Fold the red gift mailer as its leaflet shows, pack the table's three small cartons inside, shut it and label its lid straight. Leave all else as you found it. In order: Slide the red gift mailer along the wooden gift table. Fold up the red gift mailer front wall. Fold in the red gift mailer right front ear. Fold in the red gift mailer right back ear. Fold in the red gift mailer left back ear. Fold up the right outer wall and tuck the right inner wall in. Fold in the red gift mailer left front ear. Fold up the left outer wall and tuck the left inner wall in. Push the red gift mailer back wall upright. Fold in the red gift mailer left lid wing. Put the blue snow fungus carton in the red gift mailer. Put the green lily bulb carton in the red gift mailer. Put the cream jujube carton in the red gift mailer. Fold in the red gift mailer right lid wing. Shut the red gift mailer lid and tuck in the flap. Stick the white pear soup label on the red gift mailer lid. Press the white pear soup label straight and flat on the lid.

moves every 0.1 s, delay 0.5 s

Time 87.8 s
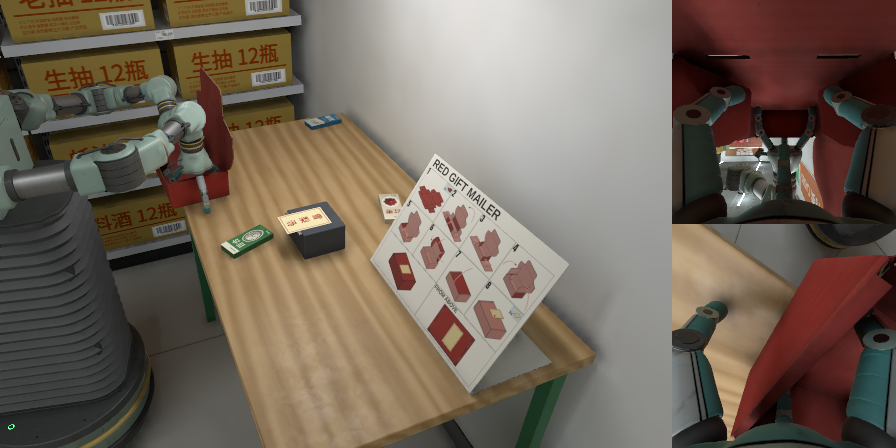C536 R405705572499600502456498590134t500425647i564538646m435538647e384645504 L384697613533567433563537568099t500558647i549472647m451471647e301677675

hold
Rt500502500i486494503m510497502
R500499499500500500500
Ri487495503
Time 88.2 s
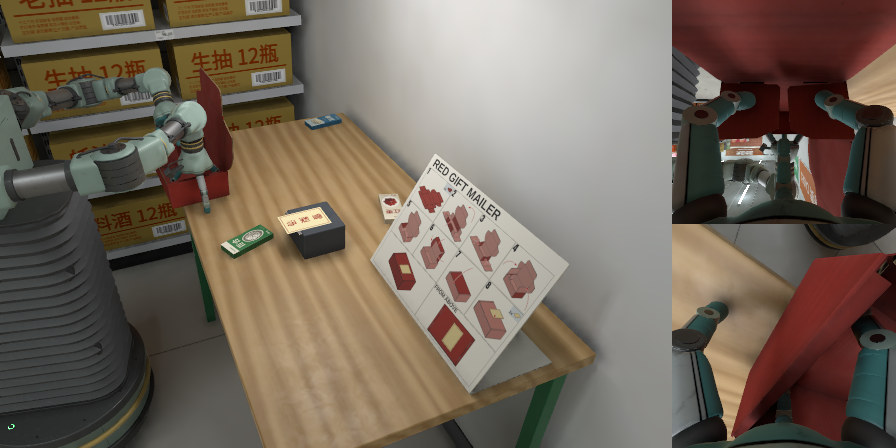C536 R405705572498600502457497590133t500425647i563537647m435538647e384645504 L378696626533567433563537569076t500548646i539478646m461477646e291672679

Rt500501501i488495503
R499500499i492497502
Rt500498500i495498501m505497502
R498503498t500498499i497499500m503498501 L500499495t500503500i503498500m497498500
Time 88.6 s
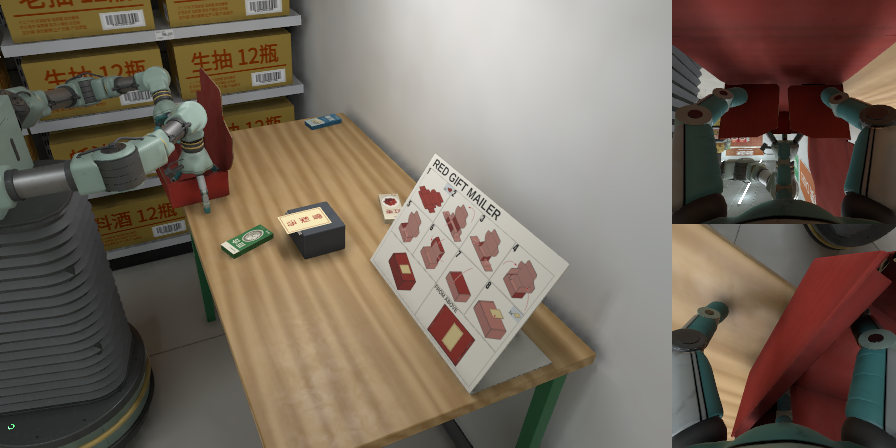C536 R405705572498600502457497590133t500425647i563537648m435538647e384645504 L377695628533567433563537568093t500555647i547473647m453473647e290671679

R497511498498500497500t500498499i500500499m501499501 L506500481
R497518497496500496500i502501499m499499500 L510501472t500499500i500501500m501500500
R497519497i504501499m498499500 L503499487t500498500i499501500m502501500
R497519497i506502500m497499500 L494498510i498501500
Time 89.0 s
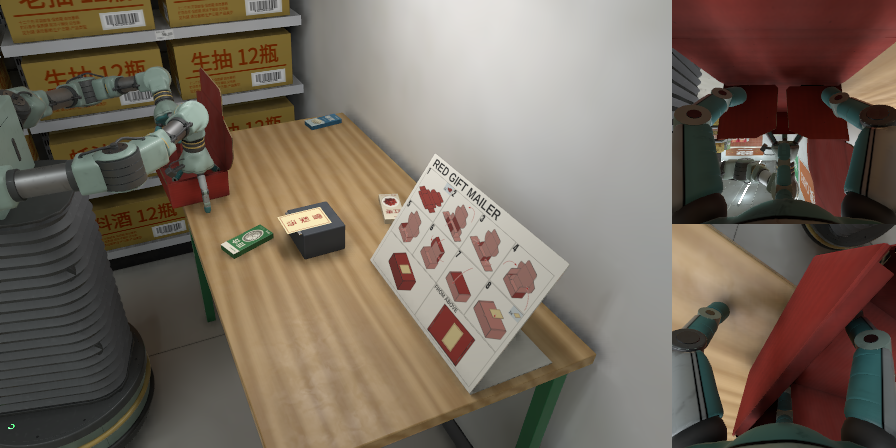C536 R405705573497600503457496590125t500426647i557535649m440537648e384645504 L377696628533567433563537568094t500555647i548472647m452473647e290671679

Ri508502500m496499500 L490497520
Ri510502500m495499500 Lt500495500i494503500m505503500
Ri512502499m494499499 L497499506t500492500i489506500m510506500
Ri514503499m493499499 Lt500499500i497502500m503502500
